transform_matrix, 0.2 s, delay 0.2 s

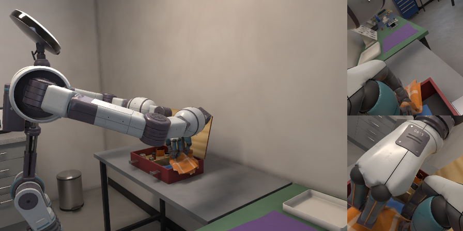R 748 -95 973, -1 0 -100, -15 99 0, 0, tips 22 50 151, 29 68 153, 6 67 152. L 661 -107 973, 1 0 -100, -15 99 0, 0, tips 22 -49 152, 29 -69 154, 6 -66 153. Base. Camera -75 -1516 1493, 46 87 -18, 88 -47 -3
right matrix: -0.988 -0.151 -0.014 0.748 -0.151 0.989 0.003 -0.095 0.013 0.005 -1.000 0.973; gripper: 0.000; thumb: 0.022 0.050 0.151; index: 0.029 0.068 0.153; middle: 0.006 0.067 0.152
left matrix: -0.989 -0.147 0.007 0.661 -0.147 0.989 0.003 -0.107 -0.007 0.002 -1.000 0.973; gripper: 0.000; thumb: 0.022 -0.049 0.152; index: 0.029 -0.069 0.154; middle: 0.006 -0.066 0.153
base: 0.000 0.000 0.000

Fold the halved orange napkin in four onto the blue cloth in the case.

right matrix: -0.989 -0.150 -0.012 0.740 -0.151 0.989 0.006 -0.043 0.010 0.008 -1.000 0.947; thumb: 0.024 0.064 0.146; index: 0.030 0.058 0.149; middle: 0.006 0.064 0.151
left matrix: -0.989 -0.146 0.002 0.652 -0.146 0.989 0.006 -0.055 -0.003 0.005 -1.000 0.946; thumb: 0.024 -0.065 0.146; index: 0.029 -0.056 0.149; middle: 0.006 -0.061 0.151
